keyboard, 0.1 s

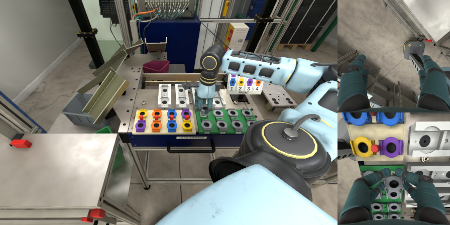R 141 443 429, 0 100 0, 0 0 100, 8, tips 19 -14 128, 19 10 127, -19 28 131, -19 -28 131. L -530 56 -184, 0 100 0, 74 0 67, 112, tips 19 66 131, 19 -66 131, -19 -66 131, -19 66 131. Base. Head -42 48. Camera 504, 0 74 67, 100 0 0

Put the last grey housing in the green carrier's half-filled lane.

R> a1 f9 x1
